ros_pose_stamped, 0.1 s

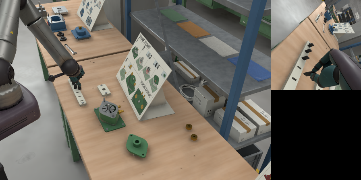R 498 156 85, 32 -7 -95, 45 89 9, 0, tips 15 39 124, 16 54 126, 7 43 69, -9 41 61, -22 39 56. Base. Camera -226 -866 927, 61 53 -59, 66 -75 1
pose: {position: {x: 0.4979, y: 0.1557, z: 0.0851}, orientation: {x: 0.239, y: 0.957, z: 0.007, w: 0.166}}
gripper: {position: 0.0000}
thumb: {thumb_x: 0.0150, thumb_y: 0.0389, thumb_z: 0.1242}
index: {index_x: 0.0162, index_y: 0.0541, index_z: 0.1258}
middle: {middle_x: 0.0066, middle_y: 0.0432, middle_z: 0.0692}
ring: {ring_x: -0.0095, ring_y: 0.0405, ring_z: 0.0613}
little: {little_x: -0.0217, little_y: 0.0395, little_z: 0.0557}
base: {forward: 0.0000, left: 0.0000, turn_left: 0.000}

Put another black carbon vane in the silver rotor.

pose: {position: {x: 0.4980, y: 0.0957, z: 0.1073}, orientation: {x: 0.289, y: 0.944, z: 0.001, w: 0.158}}
thumb: {thumb_x: 0.0150, thumb_y: 0.0426, thumb_z: 0.1230}
index: {index_x: 0.0165, index_y: 0.0498, index_z: 0.1244}
middle: {middle_x: 0.0066, middle_y: 0.0432, middle_z: 0.0690}
ring: {ring_x: -0.0095, ring_y: 0.0406, ring_z: 0.0611}
little: {little_x: -0.0215, little_y: 0.0395, little_z: 0.0556}
base: {forward: 0.0000, left: 0.0001, turn_left: 0.000}
